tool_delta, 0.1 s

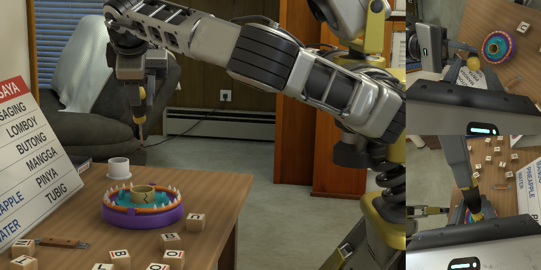R -127 272 1312, 1 71 -71, -100 -1 -2, 33. L -126 231 1268, 0 74 67, 0 67 -74, 52. Base. Camera 522, 0 25 97, 100 -1 0

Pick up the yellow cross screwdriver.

R500500500500500500467 L500499530500499500500 B500500500
